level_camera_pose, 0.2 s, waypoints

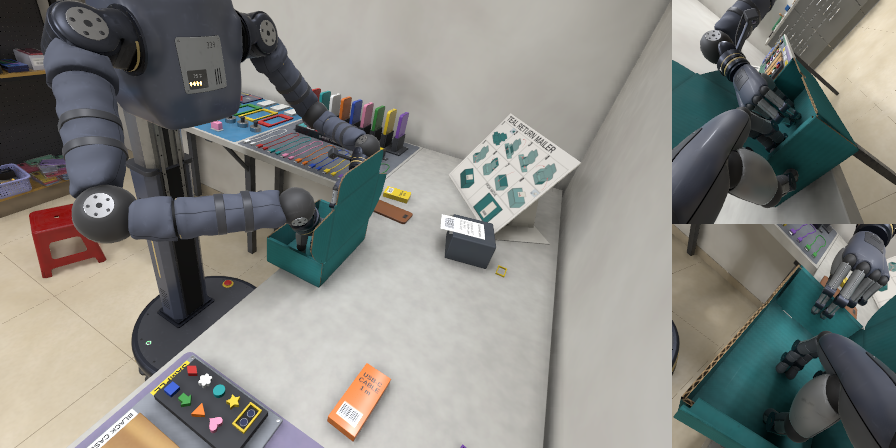R -1 547 667, 1 100 0, 44 0 90, 43, tips 15 16 124, 23 74 125, 6 75 125, -10 41 61, -21 41 55. L 75 519 805, 1 92 -39, 48 34 81, 15, tips 15 -35 122, 23 -65 125, 6 -65 125, -10 -41 61, -21 -40 55. Base. Camera 1414, 7 56 83, 99 -12 0
R500637417501600500544500590043t500500500i500500500m500500500r500500500l500500500 L519630451501592461548534581015t500500500i500500500m500500500r500500500l500500500 B500500500

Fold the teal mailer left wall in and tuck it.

R499640417501600500544499590040t500503500m500499501r500500501l500499501 L519630451501592461548534581000t501491497i499505498m500506498r500499498l500500499
